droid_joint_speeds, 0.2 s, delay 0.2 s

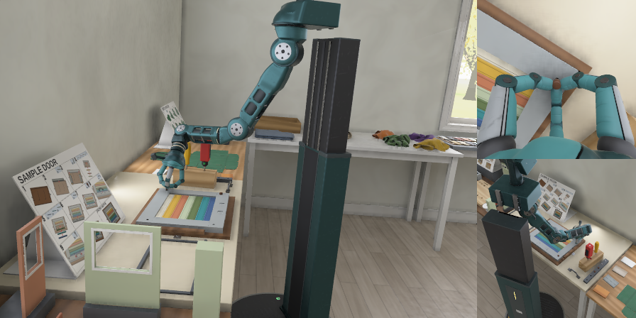R joints 41 22 63 49 -95 66, 474 -188 841, 23 8 -97, -33 -93 -16, 7, tips 0 -15 135, 13 8 136, -5 3 135. Torso joints 778. Base. Camera 731 1417 1379, -32 -92 -24, -95 31 7

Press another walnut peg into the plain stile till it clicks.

[0.00, 0.02, -0.08, 0.00, 0.04, -0.05, 1.00, 0.000, 0.000, 0.000, 0.000, 0.000, 0.000, 0.000, 0.000, 0.000, 0.000, 0.000, 0.000, 0.00]
